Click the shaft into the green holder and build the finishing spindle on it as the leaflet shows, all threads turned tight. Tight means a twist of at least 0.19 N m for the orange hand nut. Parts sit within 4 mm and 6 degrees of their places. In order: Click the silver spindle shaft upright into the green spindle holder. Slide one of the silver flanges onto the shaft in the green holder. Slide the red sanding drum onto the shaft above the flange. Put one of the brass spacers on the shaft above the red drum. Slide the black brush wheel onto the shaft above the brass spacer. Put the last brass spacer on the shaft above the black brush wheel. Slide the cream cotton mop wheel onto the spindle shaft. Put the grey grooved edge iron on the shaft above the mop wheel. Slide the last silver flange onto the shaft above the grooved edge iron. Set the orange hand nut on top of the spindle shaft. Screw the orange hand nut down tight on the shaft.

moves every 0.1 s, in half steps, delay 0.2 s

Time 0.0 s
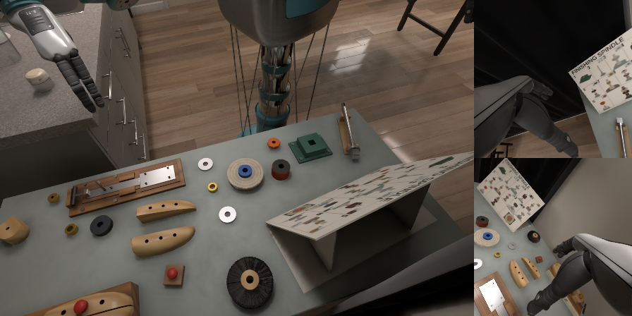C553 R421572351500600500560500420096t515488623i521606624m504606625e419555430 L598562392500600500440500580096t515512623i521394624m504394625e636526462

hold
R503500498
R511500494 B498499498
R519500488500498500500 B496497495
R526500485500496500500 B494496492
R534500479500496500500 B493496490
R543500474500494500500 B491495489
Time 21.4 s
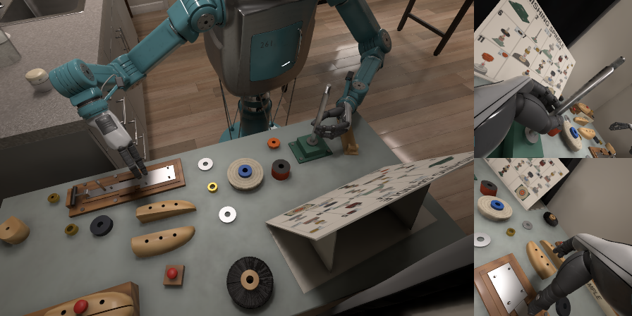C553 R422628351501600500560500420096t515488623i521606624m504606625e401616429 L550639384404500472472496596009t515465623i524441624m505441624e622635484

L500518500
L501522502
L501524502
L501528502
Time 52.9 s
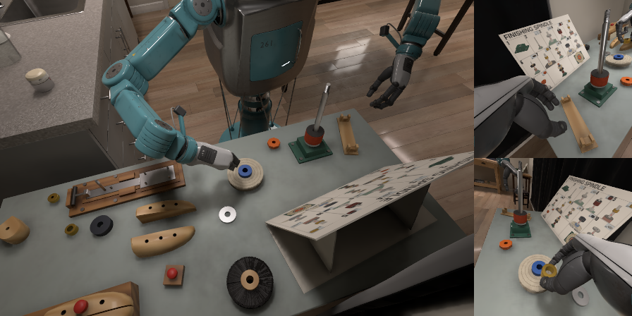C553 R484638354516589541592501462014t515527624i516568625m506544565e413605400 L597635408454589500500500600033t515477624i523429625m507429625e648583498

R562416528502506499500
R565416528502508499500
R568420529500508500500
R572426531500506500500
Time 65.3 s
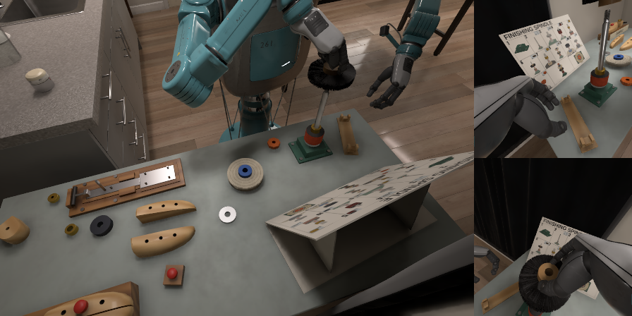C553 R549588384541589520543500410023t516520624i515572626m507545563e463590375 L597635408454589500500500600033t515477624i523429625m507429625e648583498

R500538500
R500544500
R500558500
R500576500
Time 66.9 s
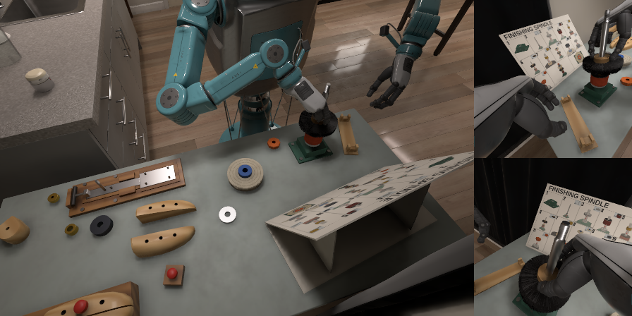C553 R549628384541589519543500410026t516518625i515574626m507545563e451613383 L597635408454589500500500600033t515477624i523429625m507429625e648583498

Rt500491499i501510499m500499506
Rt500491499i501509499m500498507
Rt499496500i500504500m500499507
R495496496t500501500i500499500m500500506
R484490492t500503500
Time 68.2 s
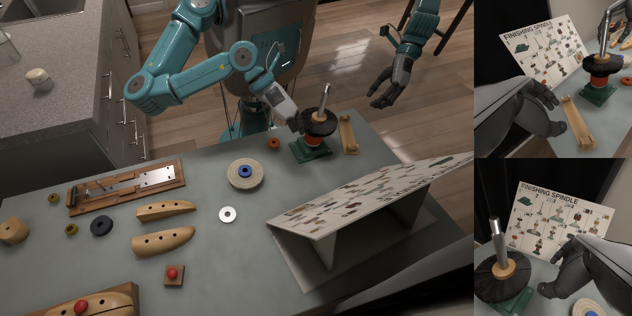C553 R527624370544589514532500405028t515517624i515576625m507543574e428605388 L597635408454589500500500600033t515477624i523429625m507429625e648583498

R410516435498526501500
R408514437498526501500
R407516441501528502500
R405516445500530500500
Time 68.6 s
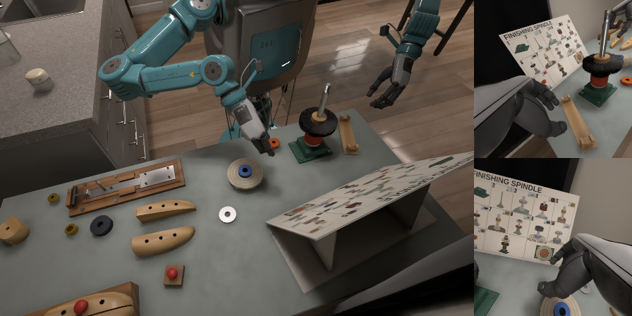C553 R508627355546589505513499401027t515518624i515575625m507543574e413598397 L597635408454589500500500600033t515477624i523429625m507429625e648583498

R403516446500530500500
R401516450500528500500
R399518454500528500500
R399518457498528501500
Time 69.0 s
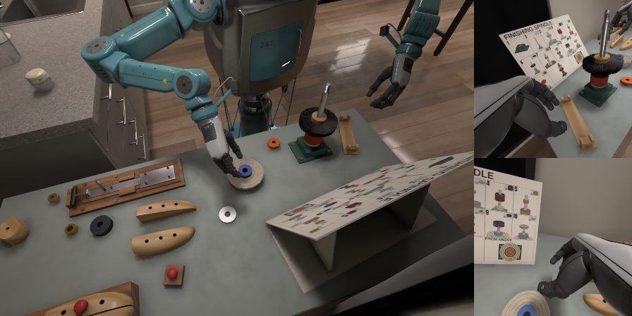C553 R488630343546589496492500400027t515518624i515576625m507543574e404589405 L597635408454589500500500600033t515477624i523429625m507429625e648583498

R397518461498530501500
R395520465500530500500
R396520469501528502500
R394522473501528502500
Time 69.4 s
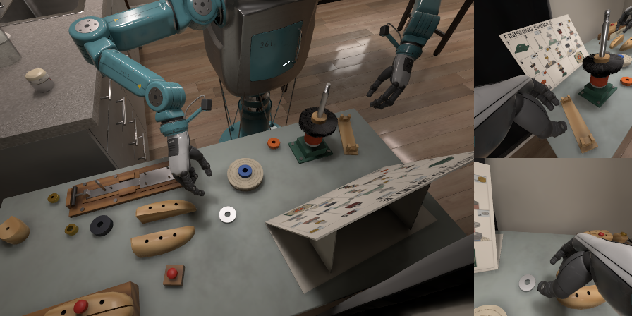C553 R466634333544589486471499404027t515518624i515576625m507543574e399580412 L597635408454589500500500600033t515477624i523429625m507429625e648583498

R393522476500530500500
R391522480500530500500e492488519
R391522486498528501500e495488514
R392522487498528501500e497486510
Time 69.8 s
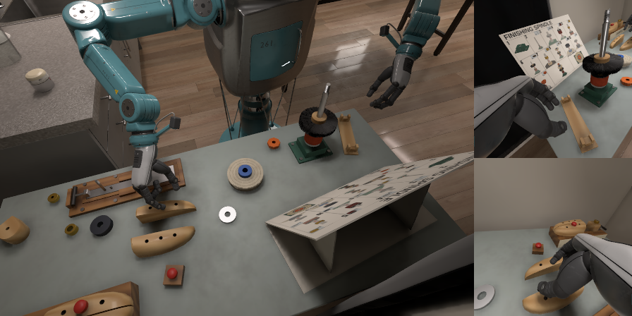C553 R444638326540589478452500412027t515518624i515576625m507543574e397573416 L597635408454589500500500600033t515477624i523429625m507429625e648583498

R391524493501528502500e498492507
R391522496501528502500
R390522498500528500500
R391524503500528500500
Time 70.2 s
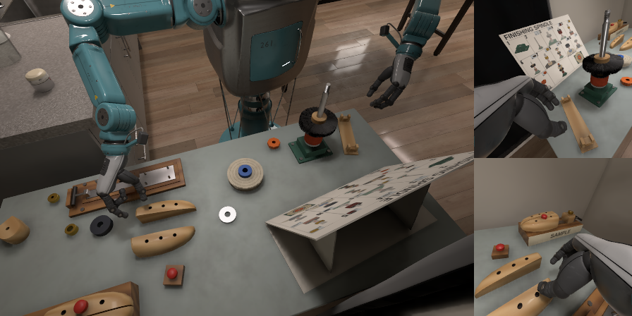C553 R420643323535589470435500424027t515518624i515576625m507543574e396571419 L597635408454589500500500600033t515477624i523429625m507429625e648583498

R392524504500528500500
R391524506500528503500
R395524505501526502500
R402522504500524500500
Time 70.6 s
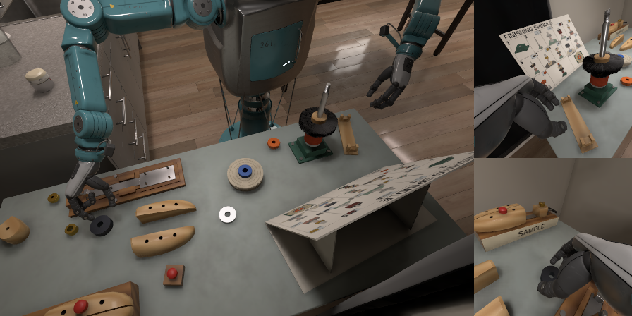C553 R396648323528589464421500439027t515518624i515576625m507543574e396571419 L597635408454589500500500600033t515477624i523429625m507429625e648583498

R422516504498520501500
R448512502500514503500
R470506500501508502500
hold
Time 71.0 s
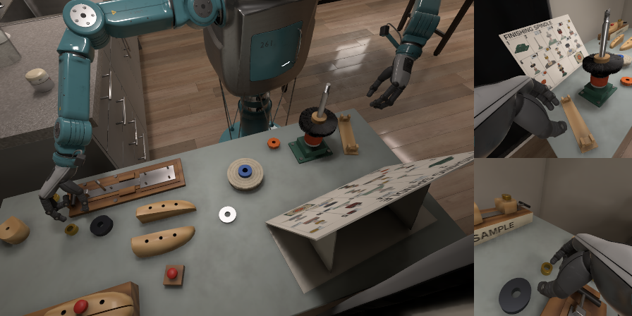C553 R376653324522589460412500453027t515518624i515576625m507543574e396574418 L597635408454589500500500600033t515477624i523429625m507429625e648583498

hold
hold
R497510490
R494520479
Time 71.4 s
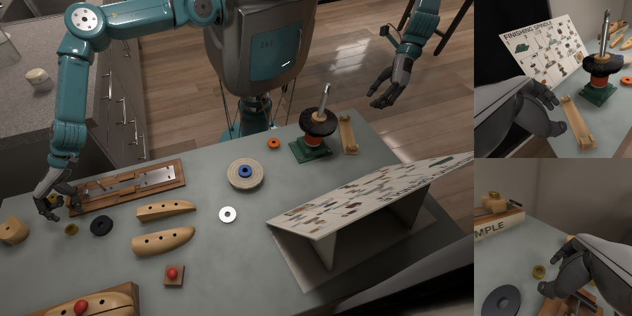C553 R372653324520589459410500456027t515518624i515576625m507543574e396575417 L597635408454589500500500600033t515477624i523429625m507429625e648583498

R494532472
R495538471t500502500i500498500
R499536478497502500500t500504500i500495500
R500530487t500504500
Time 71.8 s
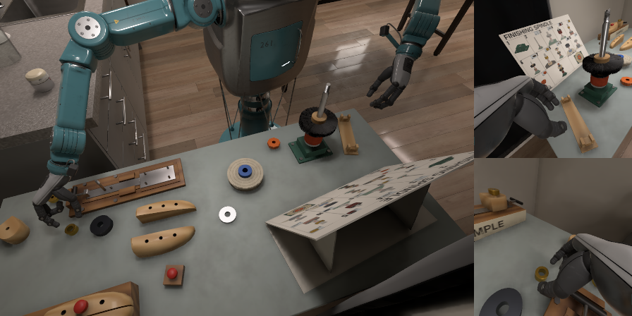C553 R371657321520589460410500456027t515518624i515576625m507543574e398581414 L597635408454589500500500600033t515477624i523429625m507429625e648583498

R499516496t500504500i500495500
Rt500504500i500495500
R500500500
R500500500t500504500i500495500
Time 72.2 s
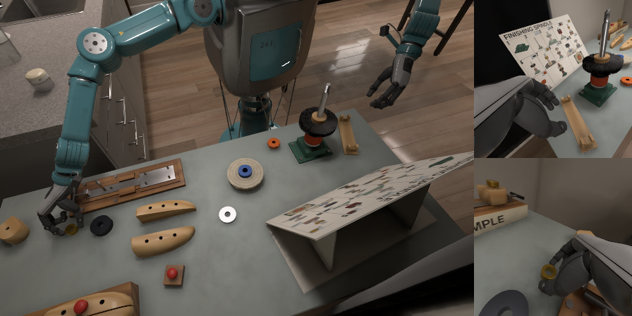C553 R371663318520589458410500457020t515522624i515571625m507543574e400588411 L597635408454589500500500600033t515477624i523429625m507429625e648583498

Rt500504500i500495500
Rt500501500i499500500
Rt500503499i500496499
Rt500507498i501492498m500500498
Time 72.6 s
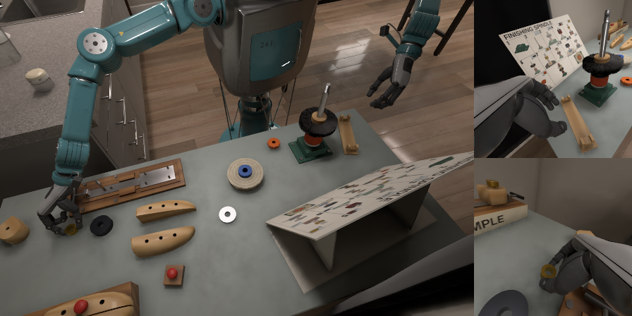C553 R371663318520589458410500457015t515525625i515567626m507543574e400588411 L597635408454589500500500600033t515477624i523429625m507429625e648583498

R500498500t501510498i502489497m500500497
R503486500500498500500m500500497
R513472500500496500500t500511498i501490497m500500497
R538458501500492500500m500500497
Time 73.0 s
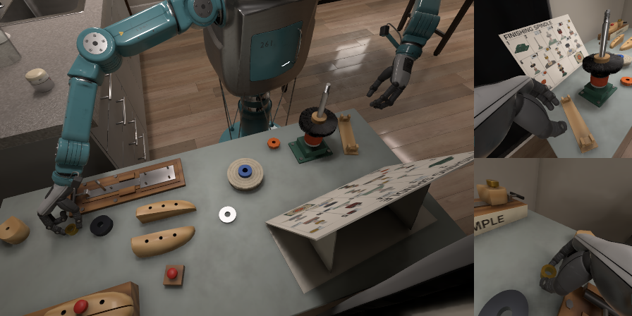C553 R371663318520589458410500457014t515526624i516565625m507544572e400588411 L597635408454589500500500600033t515477624i523429625m507429625e648583498

R564448501500486500500t501511498m500500497
R585448503500480500500m500500497
R598452503502476499500
R604454501502474499500m500500497
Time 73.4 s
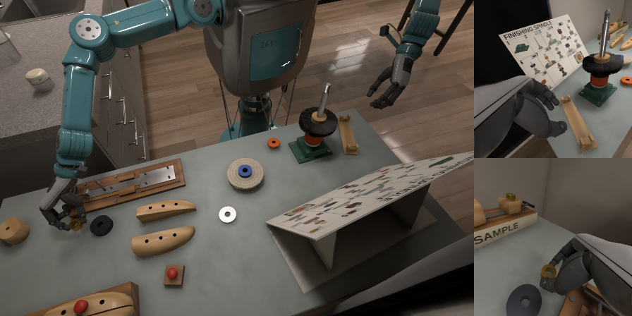C553 R381654318522589460413499450014t515526624i515565625m507544568e398580414 L597635408454589500500500600033t515477624i523429625m507429625e648583498

R604454501500474500500
R605456502500474500500m500500497
R604458504502474499500
R602456505502474499500
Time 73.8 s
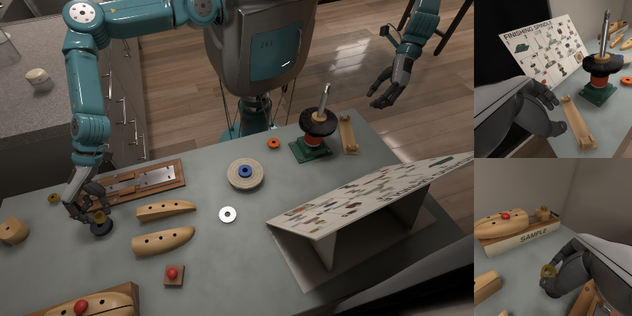C553 R403644318529589465424499435014t515526624i515565625m507544565e396573417 L597635408454589500500500600033t515477624i523429625m507429625e648583498

R603456506502474499500t500510497m500501499
R606456510500476497500
R605458512499476498500
R603458516500474500500
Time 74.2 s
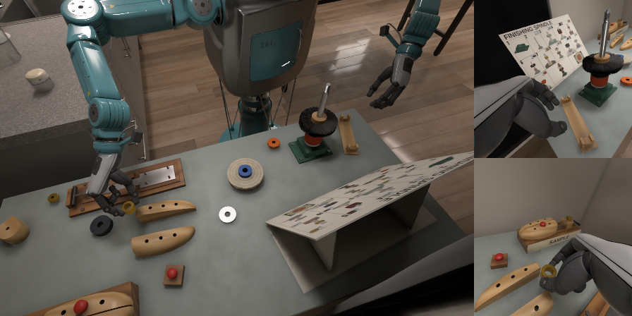C553 R425635320535589472437500422014t515526624i515565625m507544563e396572418 L597635408454589500500500600033t515477624i523429625m507429625e648583498

R603460519500474500500
R603462522502474499500
R602460525502474499500
R602462530500472500500
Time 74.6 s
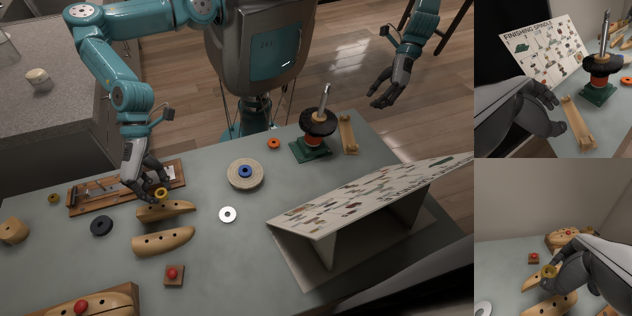C553 R448626324540589478452499412014t515526624i515565625m507545563e397574416 L597635408454589500500500600033t515477624i523429625m507429625e648583498

R601464533499472498500
R599464537502474499500
R599464540502474499500
R600466544500474500500e534538456
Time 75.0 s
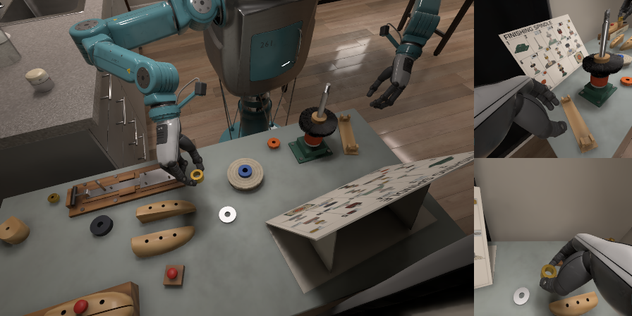C553 R470618331543589486471500404014t515526624i515565625m507545563e400581410 L597635408454589500500500600033t515477624i523429625m507429625e648583498

R599468547500474500500
R596470550500474500500
R594472554502474499500
R592472558502474499500
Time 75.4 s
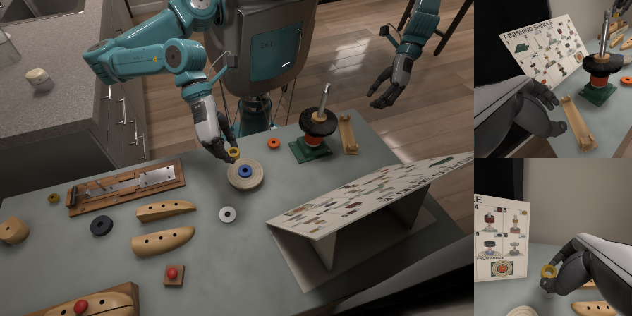C553 R491611341545589495489500401014t515526624i515565625m507545563e407590401 L597635408454589500500500600033t515477624i523429625m507429625e648583498

R592472561500474500500
R590474562500474500500
R590474565502476499500
R588476569502476499500
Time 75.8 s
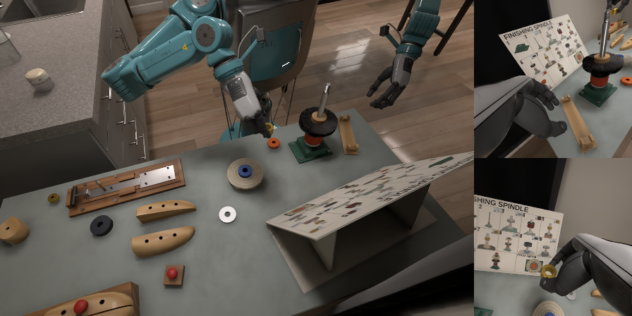C553 R510605354545589504508500400014t515526624i515565625m507545563e420596390 L597635408454589500500500600033t515477624i523429625m507429625e648583498

R586476570500476500500e579496462
R585478568500474500500
R585478568500474500500
R582480563502476499500
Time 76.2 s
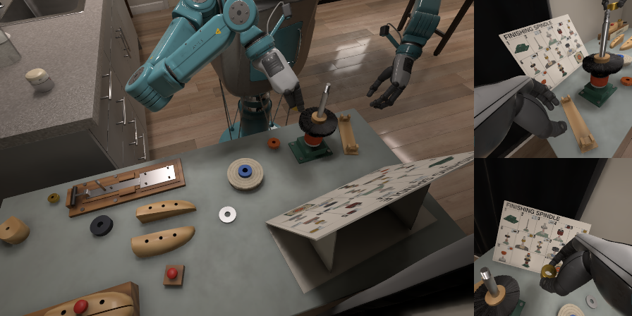C553 R529600369543589512526500403014t515526624i515565625m507545563e437597381 L597635408454589500500500600033t515477624i523429625m507429625e648583498

R574480557500480497500
R553484543500486500500
R531490527500490500500
R514496512
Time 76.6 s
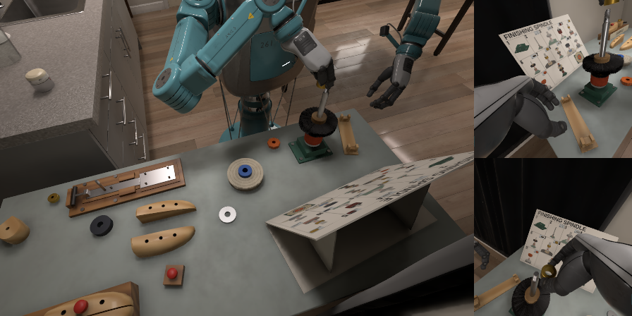C553 R545596382541589519541500409014t515526624i515565625m507545563e456595376 L597635408454589500500500600033t515477624i523429625m507429625e648583498

hold
hold
hold
R503506498
R505512496
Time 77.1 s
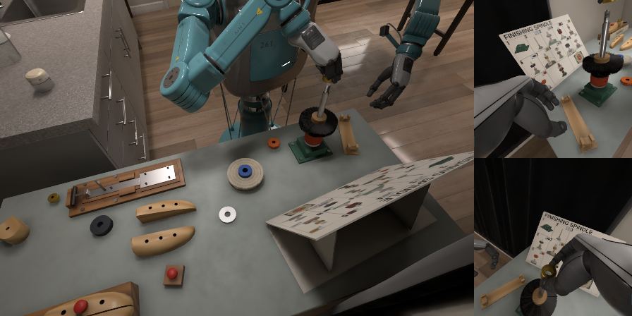C553 R548595384541589520544500410014t515526624i515565625m507545563e461594376 L597635408454589500500500600033t515477624i523429625m507429625e648583498

R505522496
R502528499
R500532500
R500534500
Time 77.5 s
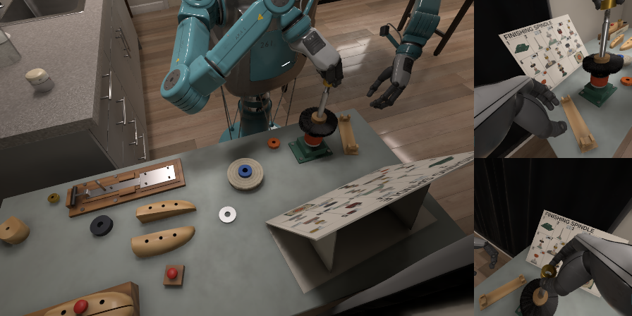C553 R549598384541589520544501410014t515526624i515565625m507545563e461596376 L597635408454589500500500600033t515477624i523429625m507429625e648583498

R500538500
R500544500
R500558500
R500570500e475536514
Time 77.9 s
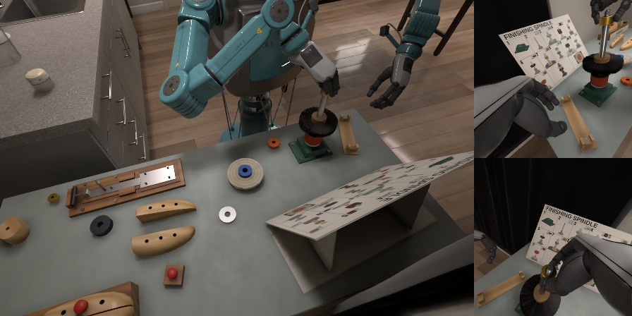C553 R549606384541589520544500410014t515526624i515565625m507545563e458600377 L597635408454589500500500600033t515477624i523429625m507429625e648583498

R500570500e475532514
R500558500
R500540500
R500526500t500508498i501493498
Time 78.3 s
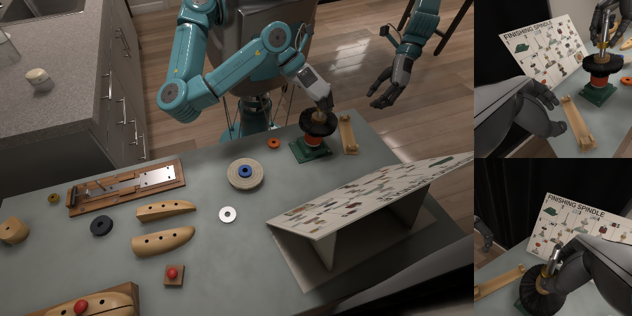C553 R549620384541589520544501410014t515526624i515565625m507545563e454607380 L597635408454589500500500600033t515477624i523429625m507429625e648583498

R500514500t500503500i500498500
Rt500499500i500501500
Rt500499500i500501500
R500500500t500498500i500501500
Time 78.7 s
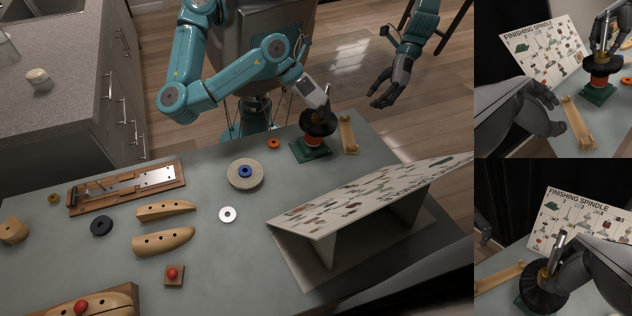C553 R549625384541589520544500410015t515525624i515566625m507545563e452611382 L597635408454589500500500600033t515477624i523429625m507429625e648583498

Rt500498500i500502500
Rt500494500i500507500m500500502
Ri500507500m500499506
hold
Rm499500506
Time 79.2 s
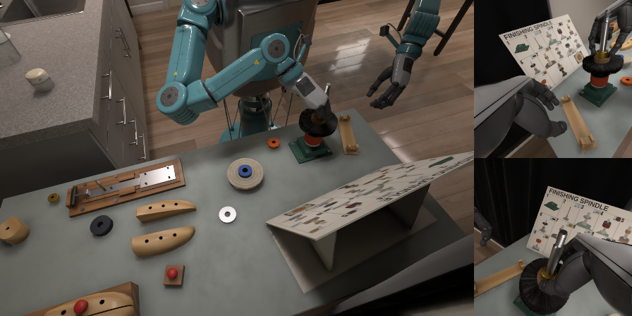C553 R549625384541589520544500410022t514521624i515571625m507545564e452611382 L597635408454589500500500600033t515477624i523429625m507429625e648583498

R492496496m499500506
R483488491t501500500
R460482480500502500500t501494500i501506500m500500502
R435478472i500507500m500500502
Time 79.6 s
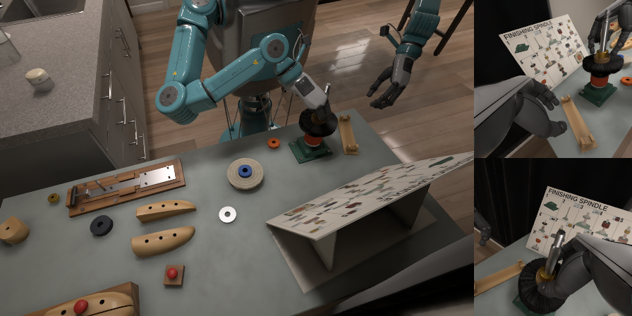C553 R548625383541589520544500410026t514518624i515575625m506544572e451611382 L597635408454589500500500600033t515477624i523429625m507429625e648583498

R417496468500506500500
R409520467500510500500t500497500
R406538466500512500500
R406546466500512500500e391468558
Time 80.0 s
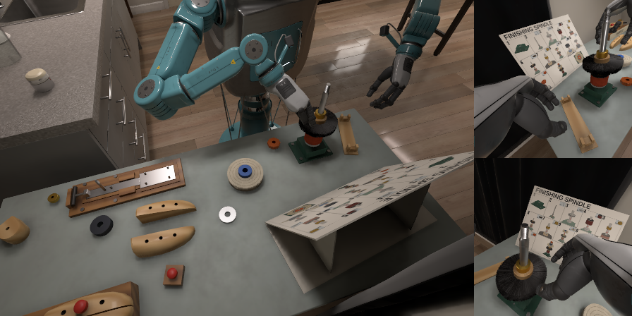C553 R534623377542589519541500409035t515513624i515581625m506544574e438607384 L597635408454589500500500600033t515477624i523429625m507429625e648583498

R409550467500514500500e401456561
R407548468500514500500
R407548468500514500500
R407550468500514500500
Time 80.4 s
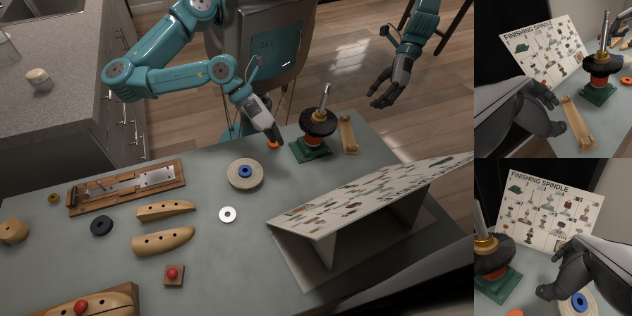C553 R514632370543589514532500405036t515512624i515582625m506544574e415601396 L597635408454589500500500600033t515477624i523429625m507429625e648583498

R413548469500514500500
R420542471500512500500
R437534478500508500500
R457524487500506500500
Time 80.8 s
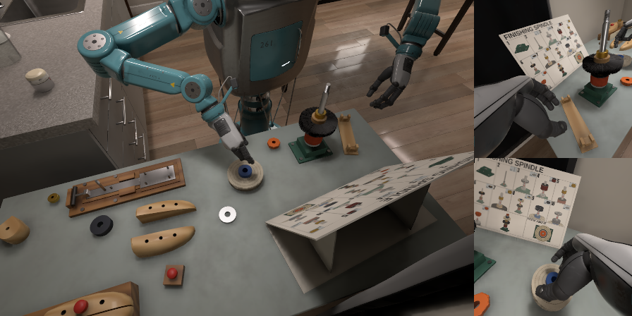C553 R495642363545589510522500403036t515512624i515582625m506544574e402588408 L597635408454589500500500600033t515477624i523429625m507429625e648583498

R480512493
R492504496
R499500498
hold
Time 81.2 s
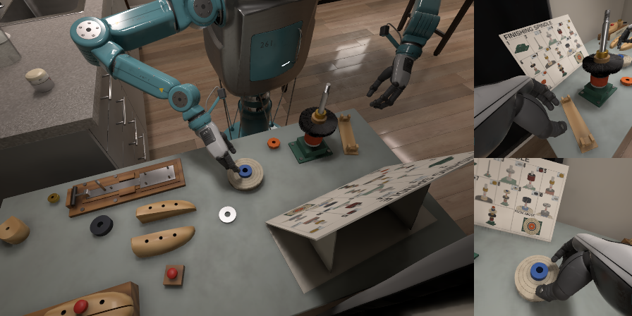C553 R487647360545589508519500402036t515512624i515582625m506544574e399582412 L597635408454589500500500600033t515477624i523429625m507429625e648583498

hold
R508506497
R517514492
R524524489501502502500
R529532488t500502500i500499500
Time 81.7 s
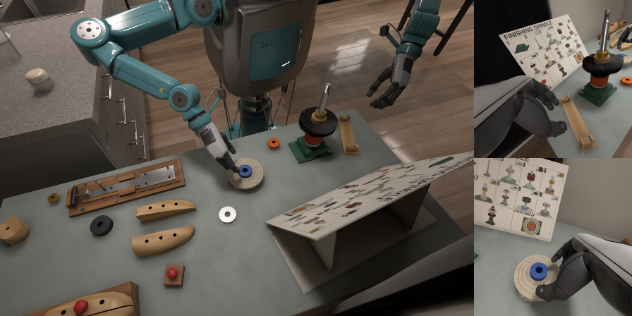C553 R488647360545589508519500402036t515512624i515582625m506544574e399583412 L597635408454589500500500600033t515477624i523429625m507429625e648583498

R524534492t500506500i500495500
R515530496498500501500
R506518498t500505500i500495500
R503508500t500504500i500495500
